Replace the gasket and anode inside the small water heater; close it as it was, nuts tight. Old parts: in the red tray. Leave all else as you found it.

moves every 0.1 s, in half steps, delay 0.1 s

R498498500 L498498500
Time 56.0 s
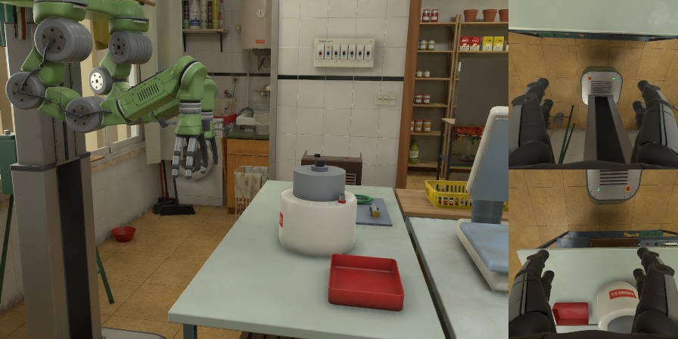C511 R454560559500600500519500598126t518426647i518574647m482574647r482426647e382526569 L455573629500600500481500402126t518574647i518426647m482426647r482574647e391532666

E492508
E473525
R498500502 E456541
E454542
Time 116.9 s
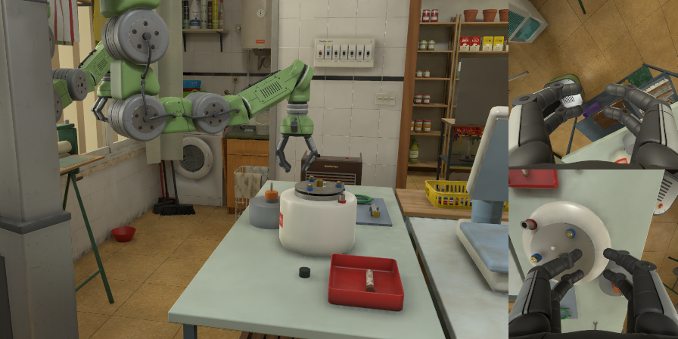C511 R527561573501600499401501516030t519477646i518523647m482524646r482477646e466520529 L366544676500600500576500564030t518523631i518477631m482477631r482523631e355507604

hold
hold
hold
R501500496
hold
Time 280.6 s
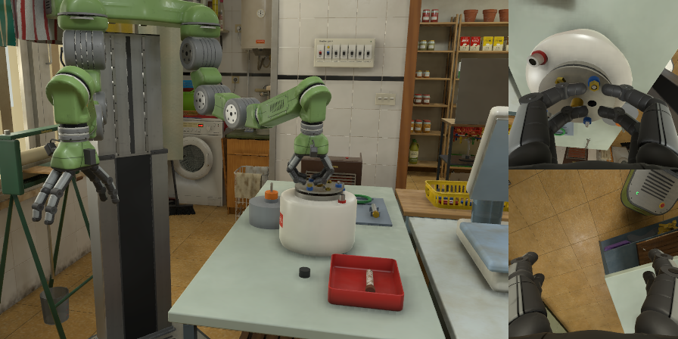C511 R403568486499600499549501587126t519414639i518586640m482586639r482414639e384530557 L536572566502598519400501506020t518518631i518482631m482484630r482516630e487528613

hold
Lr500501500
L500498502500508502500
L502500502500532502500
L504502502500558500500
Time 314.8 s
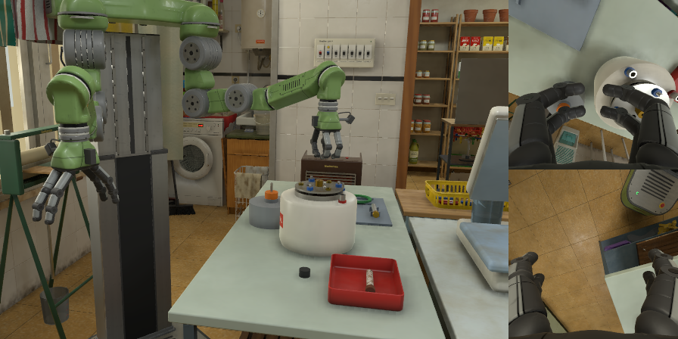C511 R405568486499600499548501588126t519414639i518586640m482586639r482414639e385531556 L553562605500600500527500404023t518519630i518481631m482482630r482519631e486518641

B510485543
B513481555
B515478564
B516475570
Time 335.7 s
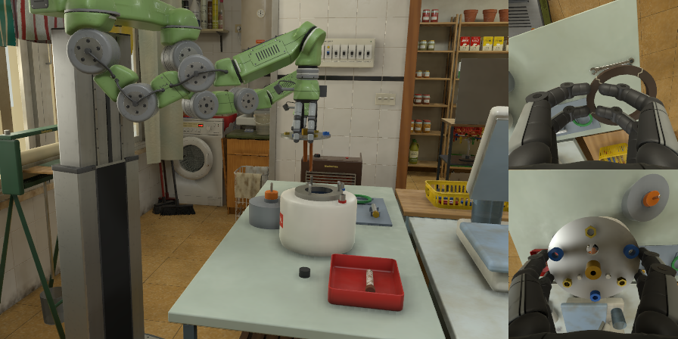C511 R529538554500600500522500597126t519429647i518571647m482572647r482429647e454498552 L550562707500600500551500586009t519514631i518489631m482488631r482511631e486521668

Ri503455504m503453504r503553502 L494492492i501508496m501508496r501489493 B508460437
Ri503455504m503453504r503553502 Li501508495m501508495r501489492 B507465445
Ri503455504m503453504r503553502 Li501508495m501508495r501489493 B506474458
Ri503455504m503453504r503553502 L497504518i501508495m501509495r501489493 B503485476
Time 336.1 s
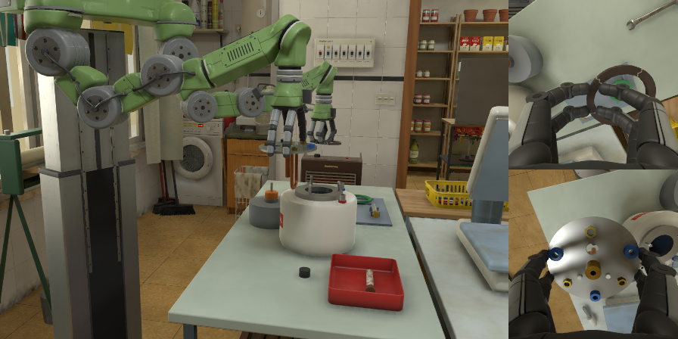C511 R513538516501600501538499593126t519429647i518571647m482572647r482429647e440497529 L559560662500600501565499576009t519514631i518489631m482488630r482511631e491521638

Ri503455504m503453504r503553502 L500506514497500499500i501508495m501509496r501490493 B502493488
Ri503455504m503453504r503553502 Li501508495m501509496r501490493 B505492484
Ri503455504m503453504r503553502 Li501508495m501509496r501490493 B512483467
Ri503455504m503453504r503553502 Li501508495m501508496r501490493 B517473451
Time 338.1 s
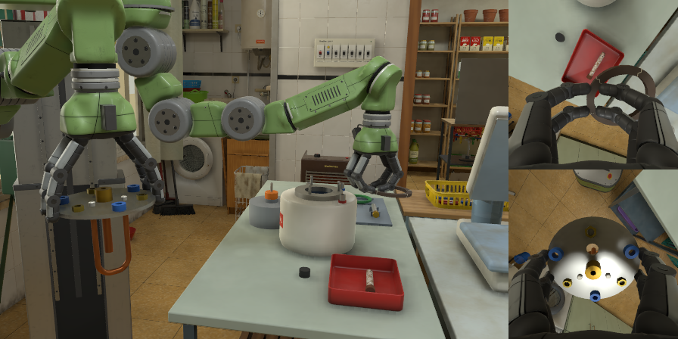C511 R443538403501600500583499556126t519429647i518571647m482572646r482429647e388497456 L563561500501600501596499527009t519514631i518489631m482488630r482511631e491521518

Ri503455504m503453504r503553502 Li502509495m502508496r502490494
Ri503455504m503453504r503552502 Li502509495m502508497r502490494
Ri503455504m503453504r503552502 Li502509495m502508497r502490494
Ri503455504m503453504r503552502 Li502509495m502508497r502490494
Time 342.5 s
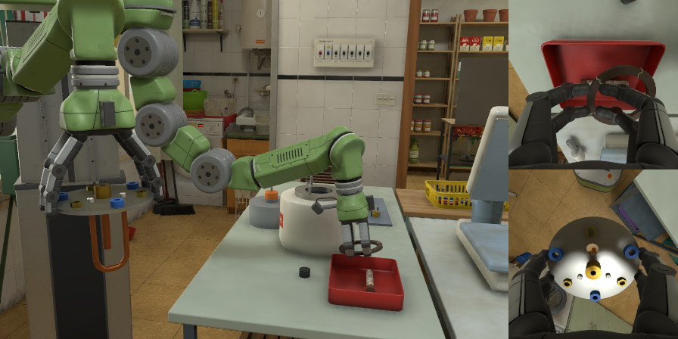C511 R444538405500600500583500556126t519429647i518572647m482572646r482429647e388497455 L558597499520598495522500598009t518515631i518490631m482488631r482511631e472553521

Ri503455504m503452504r503551502 Li503509494m503508496r503490494
Ri503456504m503452504r503551502 Li503509494m503508496r503490493
Ri503456504m503452504r503551502 L495504504500498500500i503509494m503508496r503490493
Ri503455504m503452504r503551502 L493518514500496500500i503509494m503508496r503490493
Ri503455504m503452504r503551502 L492530521i503509494m503508496r503490494
Ri503455504m503452504r503551502 L493536517500498500500i503509494m503508496r503490494
Ri503455504m503452504r503551502 L495538509i503509494m503508496r503490494
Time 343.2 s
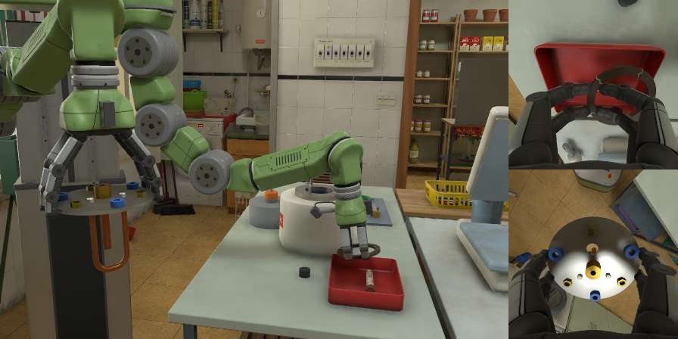C511 R444538405500600500583500556126t519429647i518572647m482572646r482429647e388497455 L557601501519598496520500598009t518515631i518490631m482488631r482511631e471555522

Ri503455504m503452504r503551502 L497540504i503509494m503508496r503490494
Ri503455504m503452504r503551502 L498538501i503509494m503508496r503490494
Ri503455504m503452504r503551502 L496534500i503509494m503508496r503490494
Ri503455504m503452504r503551502 L496528502i503509494m503508496r503490494
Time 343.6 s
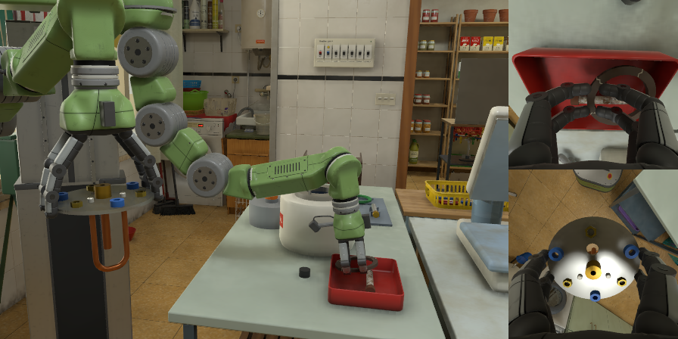C511 R444538405500600500583500556126t519429647i518572647m482572646r482429647e388497455 L557611502519598496519500598009t518515631i518490631m482488631r482511631e469557523

Ri503455504m503452504r503551502 L496522502i503509494m503508496r503490494
Ri503455504m503452504r503551502 L496516502i503509494m503508496r503490494
Ri503455504m503452504r503551502 L498506501i503509494m503508496r503490494
Ri503455504m503452504r503551502 L498500501i503509494m503508496r503490494
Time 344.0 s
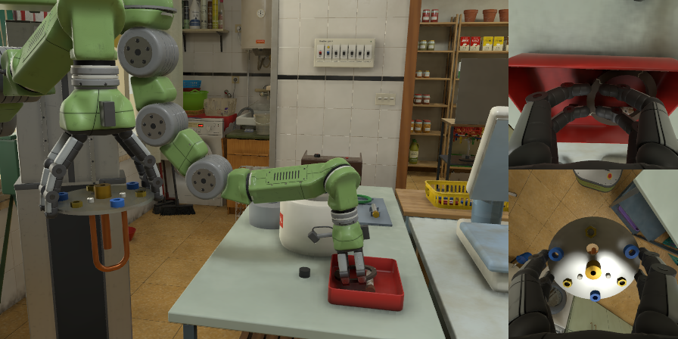C511 R444538405500600500583500556126t519429647i518572647m482572646r482429647e388497455 L557616502519598496519500598009t518514631i518489631m482488631r482511631e469557523

Ri503455504m503452504r503551502 Lt500495498i503509494m503508496r503490494
Ri503455504m503452504r503551502 Li503509494m503508496r503490494
Ri503455504m503452504r503551502 Li503509494m503508496r503490494
Ri503455504m503452504r503551503 Lt500497499i502505497m502505498r502494497
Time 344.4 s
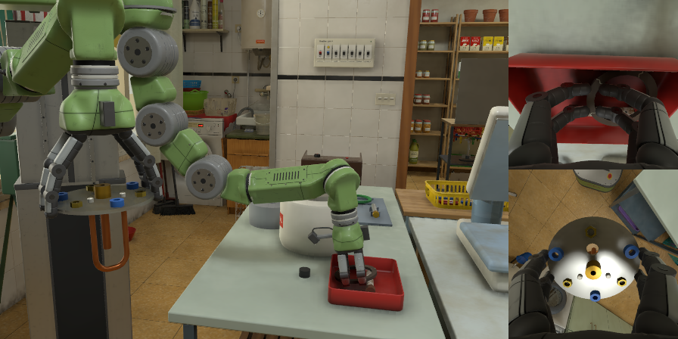C511 R444538405500600500583500556126t519429647i518572647m482572646r482429647e388497455 L557616502520598496519500598009t518514631i518489631m482488631r482511630e469558523

Ri503455504m503452504r503551503 Lt500499500i500501500m500501500r500499500
Ri503455504m503452504r503551502 Lt500501500i500499500m500499500r500501500
Ri503455504m503452504r503551502 Lt500502500i500498500m500498500r500502500
Ri503455504m503452504r503551503 Lt500503500i500497500m500497500r500503500
Ri503455504m503452504r503551503 Lt500503500i500497500m500497500r500503500
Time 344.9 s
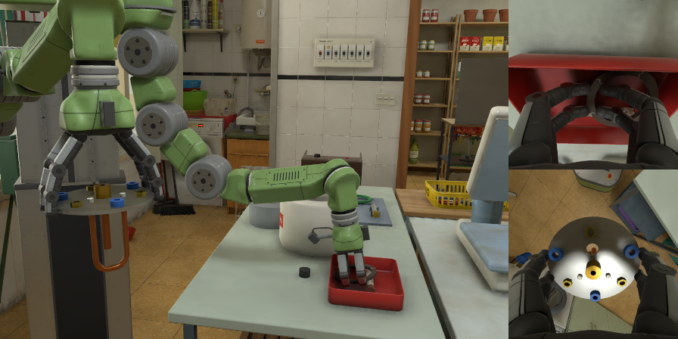C511 R444538405500600500583500556126t519429647i518572647m482572646r482429647e388497455 L557616502519598496520500598011t518516631i518488631m482487631r482512631e469558523

Ri503455504m503452504r503551503 Lt500507500i500491500m500492500r500508500
Ri503455504m503452504r503551503 Lt500511500i500486500m500488500r500513500
Ri503455504m503452504r503551503 Lt500514501i500482500m500484500r500517500
Ri503455504m503452504r503551503 Lt500514507i500481508m500482508r500519508
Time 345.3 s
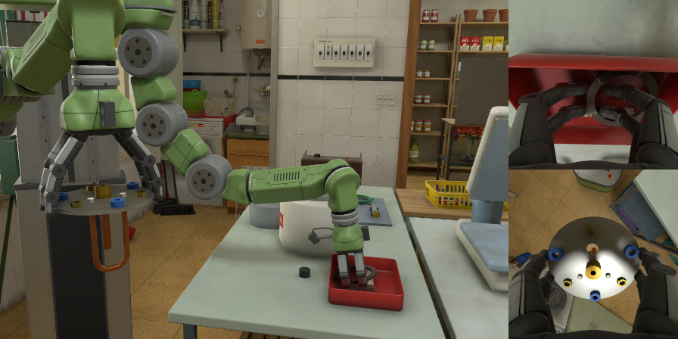C511 R444538405500600500583500556126t519429647i518572647m482572646r482429647e388497455 L557616502519598496520500598026t518523631i518481631m482480631r482519631e469558523

Ri503455504m503452504r503551503 Lt500516514i500481515m500481515r500519515
Ri503455504m503452504r503551503 Lt500518513i500484513m500484513r500519514
Ri503455504m503452504r503551503 Lt500520509i500480509m500482508r500518508
Ri503455504m503452504r503551503 Lt500525504i500473504m500482503r500517503
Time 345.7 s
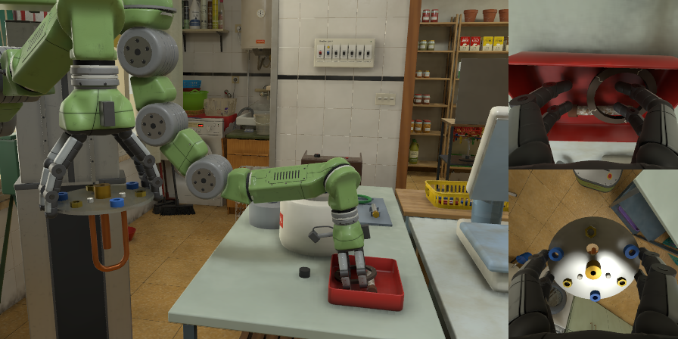C511 R444537405500600500583500556126t519429647i518572647m482572646r482429647e388497455 L557614502520598496520500598067t518542644i518459644m482456645r482546645e470557522

Ri503455504m503452504r503551503 Lt500530500i500468500m500481501r500517501
Ri503455504m503452504r503551503 Lt500530496i500468496m500485500r500514500
Ri503455504m503452504r503550503 Lt500512498i500475495
Ri503455504m503452504r503550503 Lt500499500i500488496
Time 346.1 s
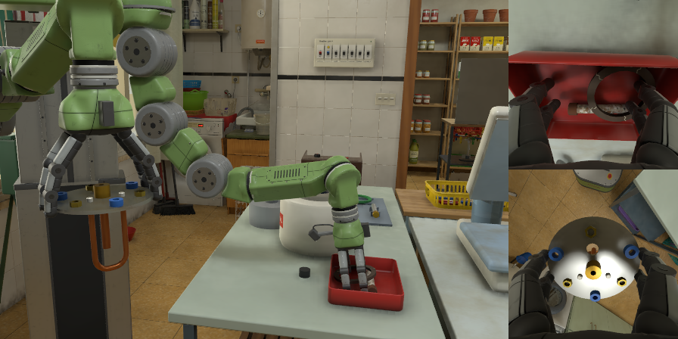C511 R444538405500600500583500556126t519429647i518572647m482572646r482429647e389498455 L557615502519598495520501598126t518576645i518424645m482435647r482565647e470557522

Ri503455504m503452504r503550503 Lt500493502i500497499
Ri503455504m503452504r503550503 Lt500492502i500503501
Ri503455504m503452504r503550503 Lt501490502i500507502
Ri503455504m503452504r503550503 Lt501490503i500509504m500503501r500497501
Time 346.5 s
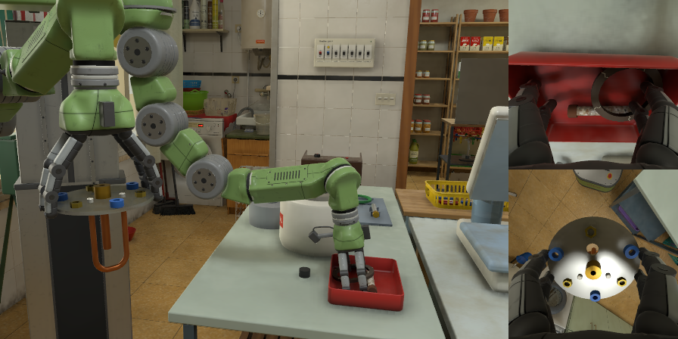C511 R444537405500600500583500556126t519429647i518572647m482572646r482429647e388497455 L557615502520598497519499598126t518576644i518418643m482432647r482567647e470557522

Ri503455504m503452504r503550503 L496496502t500487504i500516506m500509502r500491502
Ri503455504m503452504r503550503 L496478500t500485505i500520508m500515503r500485503
Ri503455504m503452504r503550503 L496458502t500487503i500519506m500514502r500486502
Ri503455504m503452504r503550503 L499442503t500492501i500513503
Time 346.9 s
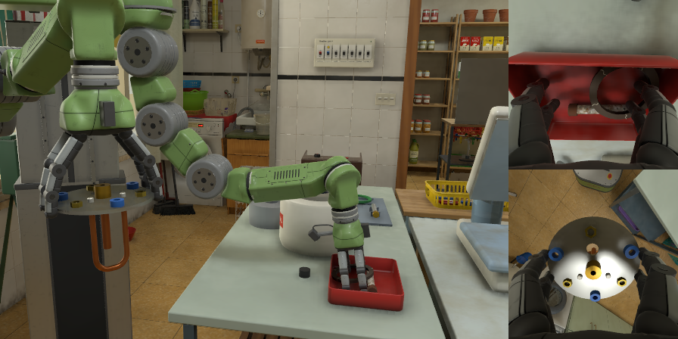C511 R444538405500600500583500556126t519429647i518572647m482572646r482429647e388497455 L557612502519598497520500598112t518562648i518434649m482443649r482557649e469557522

Ri503456504m503452504r503550503 L500434500500500500500t500507498i500495496m500487497r500513497
Ri503456504m503452504r503550503 L505430491500502504500
Ri503455504m503452504r503550503 L513422481502504508500
Ri503455504m503452504r503550503 L518410473503504512500t500504499r500506499
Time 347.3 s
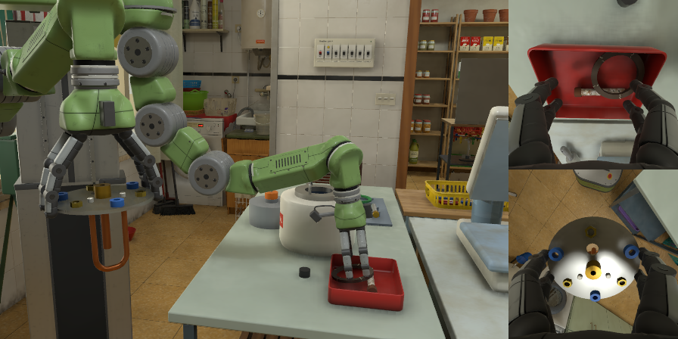C511 R444537405500600500583500556126t519429647i518572647m482572646r482429647e388497455 L558599500518598496520500598116t518566647i518435648m482435647r482565647e474552521

Ri503455504m503452504r503550503 L523400469504506513500m500498500
Ri503456504m503451504r503550503 L524396466503506516500
Ri503456504m503451504r503550503 L520398468502506514500t500499500
Ri503456504m503451504r503550503 L517406472503504512500t500499500
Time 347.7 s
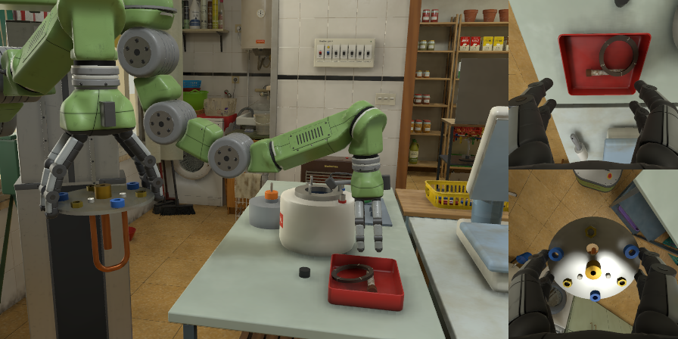C511 R444538405500600500583500556126t519429647i518572647m482572646r482429647e388497455 L563578493508600498524500597121t518569646i518432646m482432647r482568647e488536515

Ri503456504m503451504r503550503 L513420476503504510500
Ri503456504m503451504r503550503 L509438482502504508500
Ri503456504m503451504r503550503 L506458488501502506500
Ri503456504m503451504r503550503 L500480496
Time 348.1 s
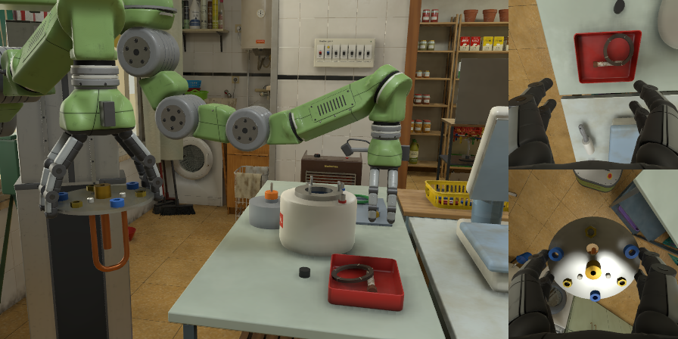C511 R444538405500600500583500556126t519429647i518572647m482572646r482429647e388498455 L566563488501600500527500596120t518568646i518432646m482432647r482568647e496523511

Ri503456504m503451504r503550503
Ri503456504m503451504r503550503
Ri503456504m503451504r503550503
Ri503456504m503451504r503550503 B499501500
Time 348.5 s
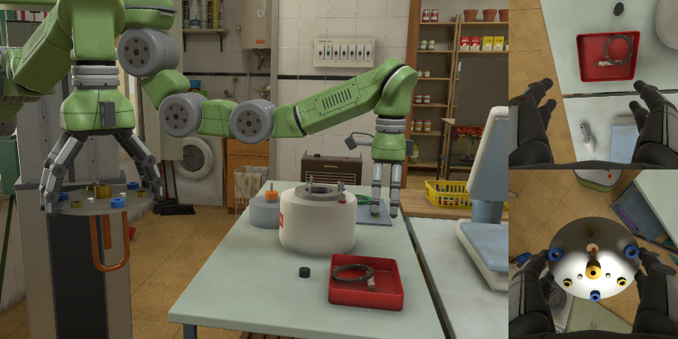C511 R444538405500600500583500556126t519429647i518572647m482572646r482429647e388497455 L566562488500600500527500596120t518568646i518432646m482432647r482568647e496522511

Ri503456504m503451504r503550503 B493504501
Ri503456504m503451504r503550503 L497496504 B483510503
Ri503456504m503451504r503550503 B473517504
Ri503456504m503451504r503550503 B464523506
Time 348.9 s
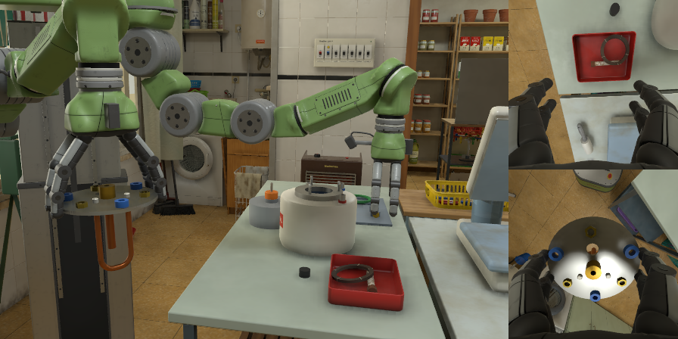C511 R446538411500600501583499556126t519429647i518572647m482572646r482429647e390497463 L568562495500600501527499596120t518568646i518432646m482432647r482568647e498522519

Ri503456504m503451504r503550503 B456527507
Ri503456504m503451504r503550503 B449531508
Ri503456504m503451504r503550503 B445533509
Ri504456504m503451504r503550503 B444534509
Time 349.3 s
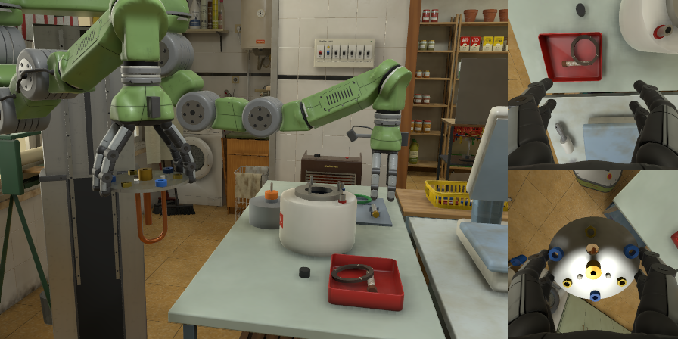C511 R454537435500600500581500558126t519429647i518572647m482572646r482429647e396497480 L574562521500600500525500597120t518568646i518432646m482432647r482568647e502522538

Ri504456504m503451504r503550503 B444534509
Ri504456504m504451504r503550503 B446534509
Ri504456504m504451504r503550503 B448532509
Ri504456504m504451504r504550503 B454528508
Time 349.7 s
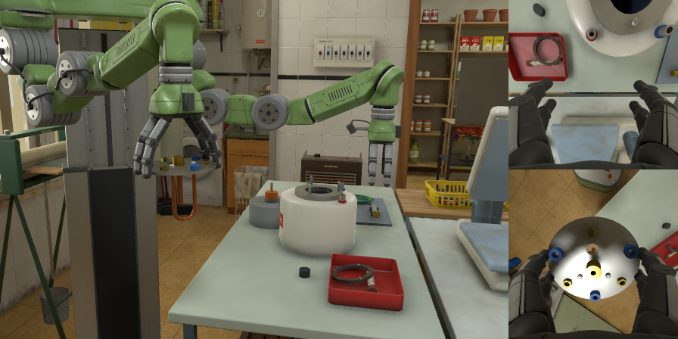C511 R462537464500600500580500560126t519429647i518572647m482572646r482429647e403497508 L580562553500600500522500598120t518568646i518432646m482432647r482568647e508522569

Ri504456504m504451504r504550503 B461524507
Ri504456504m504451504r504549503 B469519505
Ri504456504m504451504r504549503 B478513503
Ri504456504m504451504r504549503 B488507502
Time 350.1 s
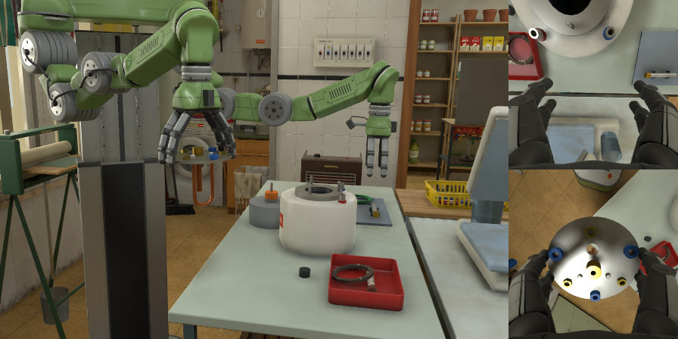C511 R468537486500600499579500562126t519429647i518572647m482572646r482429647e409498530 L584562577500600500520500598120t518568646i518432646m482432647r482568647e512522594

Ri504456504m504451504r504549503 B495504501
Ri504456504m504451504r504549503 B492506501
Ri504456504m504451504r504549503 B483512503
Ri504456504m504451504r504549503 B473520505
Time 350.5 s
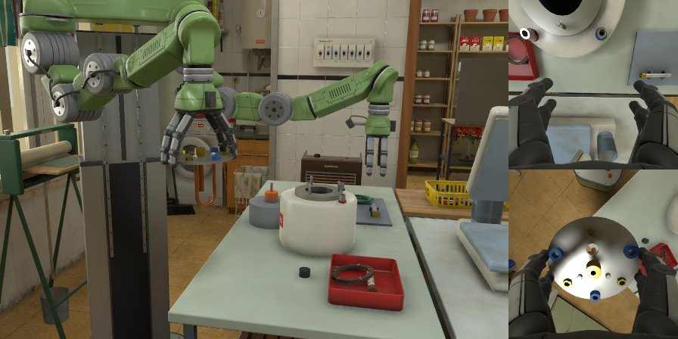C511 R469539487500600501578499562126t519429647i518572647m482572646r482429647e410498536 L585562580500600501520499598120t518568646i518432646m482432647r482568647e513522599

Ri504456504m504451504r504549503 B464526507
Ri504456504m504451504r504549503 B456531508
Ri504456504m504451504r504549503 B451535509
Ri504456504m504451504r504549503 B448537510
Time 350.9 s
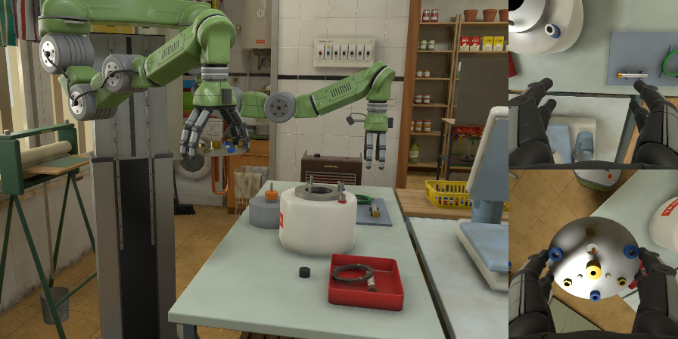C511 R476537510500600500577500564126t519429647i518572647m482572646r482429647e415497551 L590562605500600500518500598120t518568646i518432646m482432647r482568647e517522617

Ri504456504m504451504r504549503 B447538510
Ri504456504m504451504r504549503 B447538510
Ri504456504m504451504r504549503 B448538509
Ri504456504m504451504r504549503 B451535509
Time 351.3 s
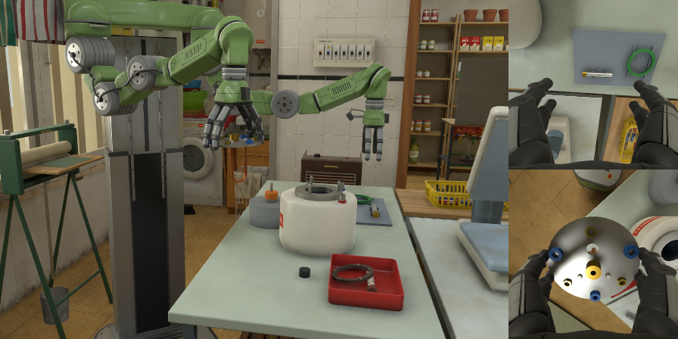C511 R486538543500600500575500566126t519429647i518572647m482572646r482429647e424497585 L597562641500600500514500599120t518568646i518432646m482432647r482568647e524522655

Ri504456504m504451504r504549503 B455532508
Ri504456504m504451504r504549503 B461527508
Ri504456504m504451504r504549503 B469522506
Ri504456504m504451504r504549503 B478516504
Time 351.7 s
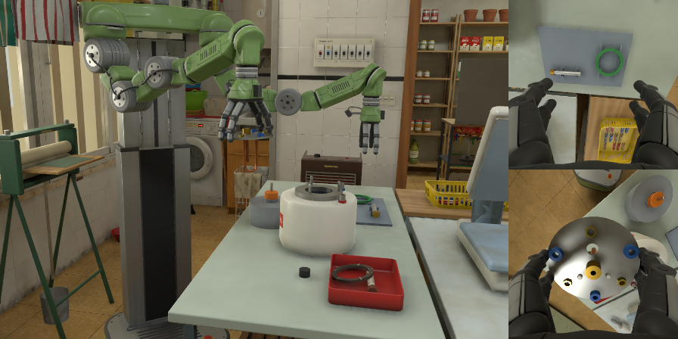C511 R492537567500600499573500568126t519429647i518572647m482572646r482429647e429498606 L601562667500600500512500599120t518568646i518432646m482432647r482568647e527522678

Ri504456504m504451504r504549503 B488510502
Ri504456504m504451504r504549503
Ri504456504m504451504r504549503
Ri504456504m504451504r504549503
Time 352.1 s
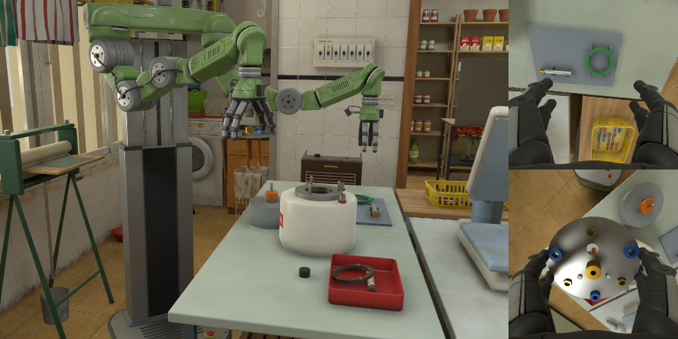C511 R493538569500600500573500568126t519429647i518572647m482572646r482429647e430498610 L601562670500600500512500599120t518568646i518432646m482432647r482568647e528522682

Ri504456504m504451504r504549503
Ri504456504m504451504r504549503
Ri504456504m504451504r504549503
Ri504456504m504451504r504549503
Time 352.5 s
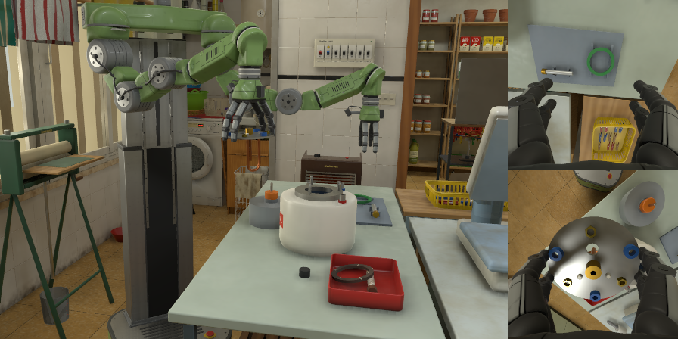C511 R493538569500600500573500568126t519429647i518572647m482572646r482429647e430497610 L601562670500600500512500599120t518568646i518432646m482432647r482568647e528522682

Ri504456504m504451504r504549503
Ri504456504m504451504r504549503
Ri504456504m504451504r504549503
Ri504456504m504451504r504549503 L494504502
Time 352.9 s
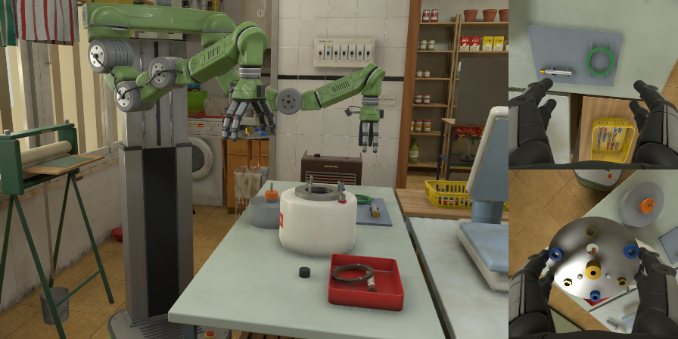C511 R493538570500600500573500568126t519429647i518572647m482572646r482429647e430497610 L601562670500600500512500599120t518568646i518432646m482432647r482568647e528522682

Ri504456504m504451504r504549503 L494522508
Ri504456504m504451504r504549503 L493542511500502500500
Ri504456504m504451504r504549503 L491560511500504500500
Ri504456504m504451504r504549503 L489574512499504498500
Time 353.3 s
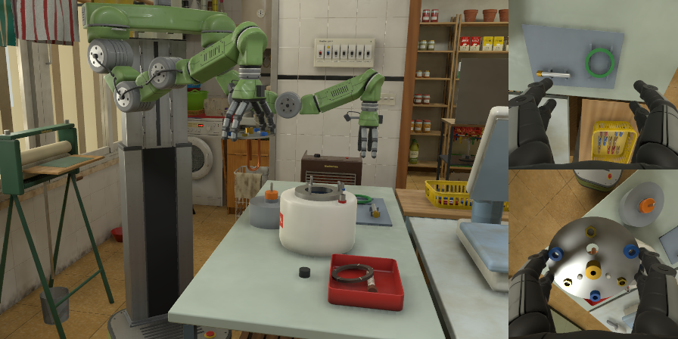C511 R493538570500600500573500568126t519429647i518572647m482572646r482429647e430497610 L601571672499600500513500599120t518568646i518432646m482432647r482568647e527528683

Ri504456504m504451504r504549503 L487586512499504498500
Ri504456504m504451504r504549503 L487586512499506498500
Ri504456504m504451504r504549503 L489578512
Ri504456504m504451504r504549503 L491564511499504498500
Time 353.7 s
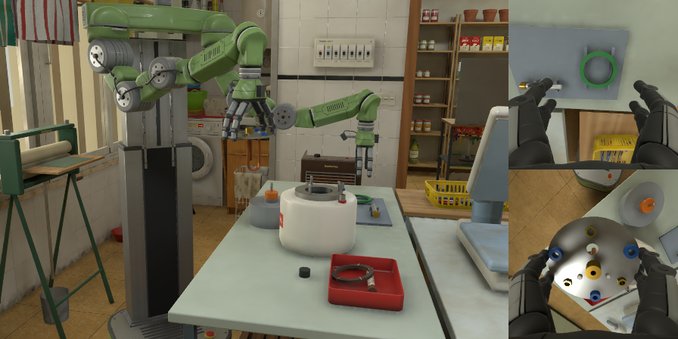C511 R493538570500600500573500568126t519429647i518572647m482572646r482429647e430497610 L599589674500600500517500599120t518568646i518432646m482432647r482568647e523538684

Ri504456504m504451504r504549503 L492548509
Ri504456504m504451504r504549503 L494532508
Ri504456504m504451504r504549503 L495514504
Ri504456504m504451504r504548503
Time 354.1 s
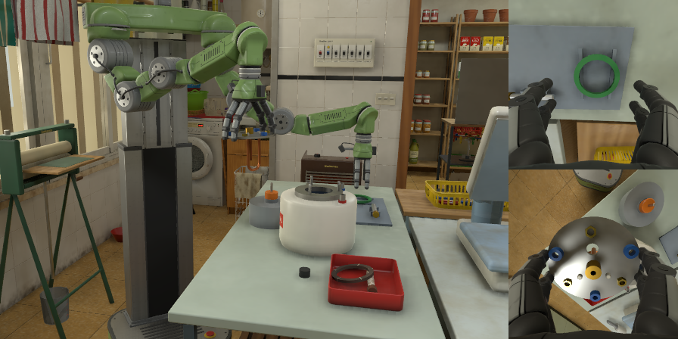C511 R493538570500600500573500568126t519429647i518572647m482572646r482429647e430497610 L598597675500600500518500598120t518568646i518432646m482432647r482568647e521541685

Ri504456504m504451504r504548503 L496496501
Ri504456504m504451504r504548503
Ri504456504m504451504r504548503
Ri504456504m504451504r504548503
Ri504456504m504451504r504548503 L495496504
Ri504456504m504451504r504548503
Ri504456504m504451504r504548503 L497498503
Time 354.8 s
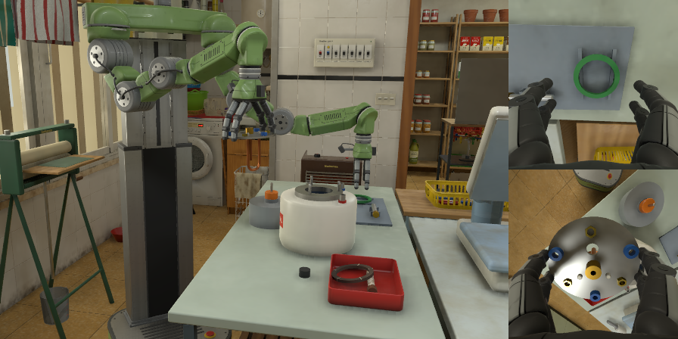C511 R493538570500600500573500568126t519429647i518572647m482572646r482429647e430497610 L598597675500600500518500598120t518568646i518432646m482432647r482568647e521541685

Ri504456504m504451504r504548503
Ri504456504m504451504r504548503
Ri504456504m504451504r504548503
Ri504456504m504451504r504548503 L493510506
Ri504456504m504451504r504548503 L491526511501502502500
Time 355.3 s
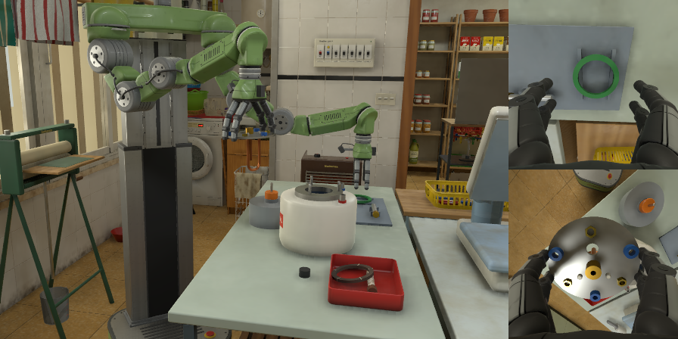C511 R493538570500600500573500568126t519429647i518572647m482572646r482429647e430497610 L598598676500600500518500598120t518568646i518432646m482432647r482568647e521542685

Ri504456504m504451504r504548503 L491538511
Ri504456504m504451504r504548503 L493540506
R497494503i504456504m504451504r504548503 L496538501
Ri504456504m504451504r504548503 L498532501
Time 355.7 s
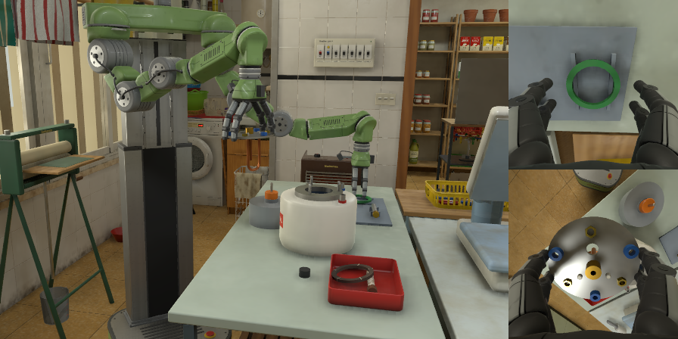C511 R493538570500600500573500568126t519429647i518572647m482572646r482429647e430497610 L597606677499600500519500598120t518568646i518432646m482432647r482568647e520543686

Ri504456504m504451504r504548503 L496526501499500498500
Ri504456504m504451504r504548503 L494522502
Ri504456504m504451504r504548503 L496512501
Ri504456504m504451504r504548503
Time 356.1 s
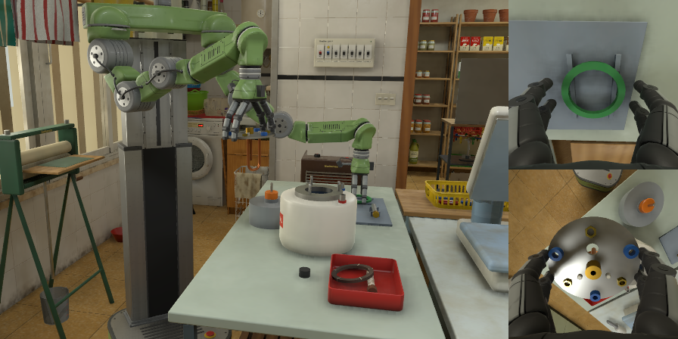C511 R493538570500600500573500568126t519429647i518572647m482572646r482429647e430497610 L597612677499600500519500598120t518568646i518432646m482432647r482568647e520544686

Ri504456504m504451504r504548503
Ri504456504m504450504r504548503
Ri504456504m504450504r504548503 Lt500498500i500502500m500501500r500499500
Ri504456504m504450504r504548503 Lt500493500i500508500m500507500r500493500
Ri504456504m504450504r504548503 Lt500488500i500513500m500512500r500488500
Ri504456504m504450504r504548503 Lt500490500i500512500m500511500r500489500
Ri504456504m504450504r504548503 Lt500493500i500512500m500511500r500489500
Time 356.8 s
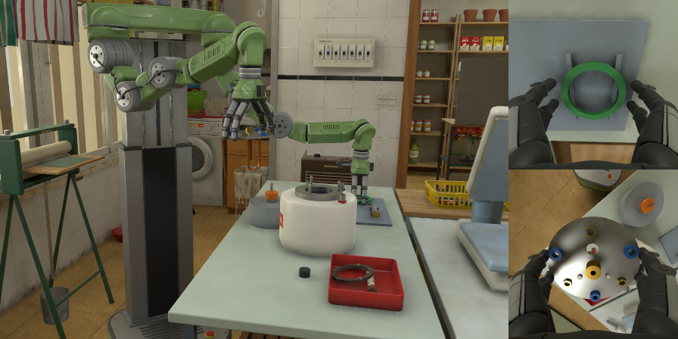C511 R493538570500600500573500568126t519429647i518572647m482572647r482429647e431497610 L597612677500600500519500598101t518559647i518442646m482440647r482560647e520544686

Ri504456504m504450504r504548503 Lt500496500i500512500m500511500r500489500
Ri504456504m504450504r504548503 Lt500496500i500505500m500511500r500489500
Ri504456504m504450504r504548503 Lt500496500i500500501m500499500r500501500
Ri504456504m504450504r504548503 Lt500501501i500507501m500505501r500494501
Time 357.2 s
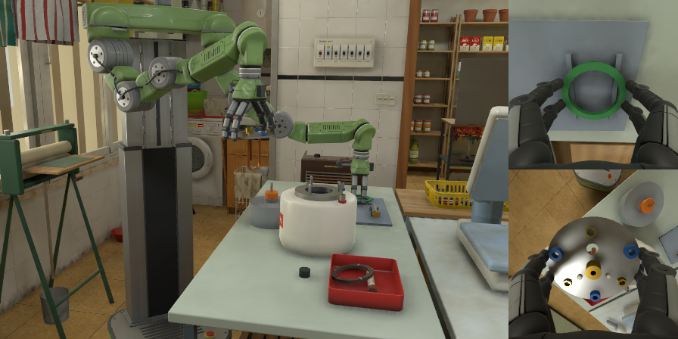C511 R493538570500600500573500568126t519429647i518572647m482572647r482429647e431497610 L597612677500600500519500598090t518554647i518449646m482449647r482553647e520544686

Ri504456504m504450504r504548503 Lt500497501i500516500m500513500r500486500
R494494502i504456504m504450504r504548503 L496496501t500493501i500522499m500520499r500480500
R483494486500504500500i504456504m504450504r504548503 L496478501t500491501i500519499m500517499
R469494465500510500500i504456504m504450504r504548503 L495456497i500517499r500479499
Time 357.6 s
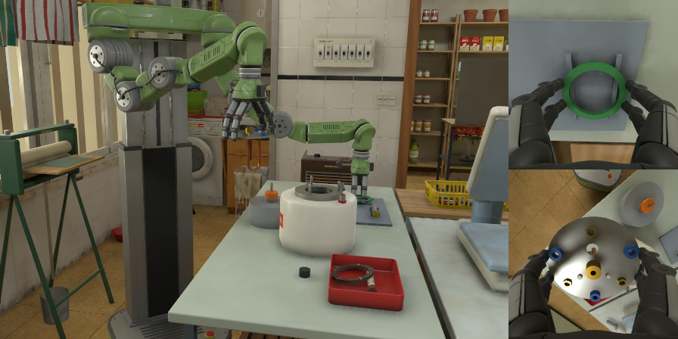C511 R493538569500600500573500568126t519429647i518572647m482572646r482429647e430497610 L597612677499600500519500598088t518554647i518451647m482451647r482554647e520544686

R451494441499516498500i504456504m504450504r504548503 L493444477500504500500m500515500r500480500
R435496423499520498500i504456504m504450504r504548503 L488444452500510500500
R422496415500522500500i504456504m504450504r504548503 L480442427500516500500t500491500
R416496412500524500500i504456504m504450504r504548503 L472440406500522500500
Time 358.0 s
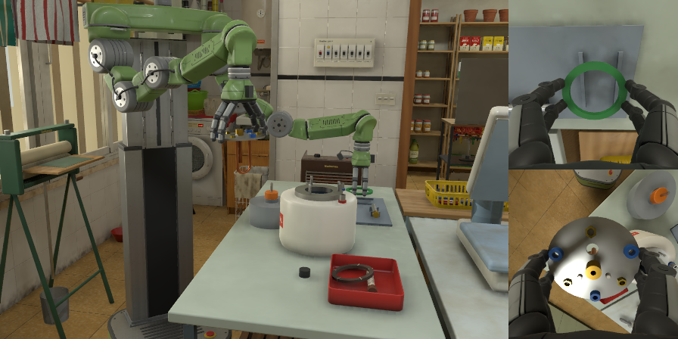C511 R483538556501600500581499558126t519429647i518572647m482572647r482429647e424497603 L596601670500600500523500597087t518554648i518451647m482451647r482554647e519543682

R410496416498524501500i504456504m504450504r504548503 L469436396500524500500
R405494420498526501500i504456504m504450504r504548503e463506459 L463438396501524502500e500484471
R401494427498526501500i504456504m504450504r504548503 L458438400499524502500
R398494430500524500500i504456504m504450504r504548503 L454436401498524501500
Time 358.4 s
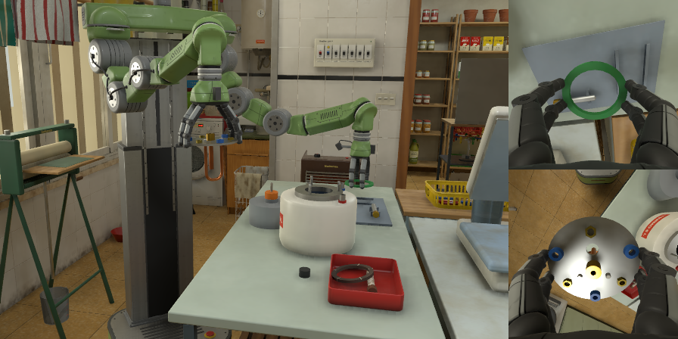C511 R466538539500600500590500544126t519429647i518572647m482572647r482429647e418498596 L590590651500600501538499592087t518554647i518451647m482451647r482554647e518541674

R395494435500524500500i504456504m504450504r504548503 L450434402500524500500
R390494439498526501500i504456504m504450504r504547503 L445438406500524500500
R387496444498526501500i504456504m504450504r504547503 L441438407499524502500
R387496450498524501500i504456504m504450504r504547503 L438438410499524502500
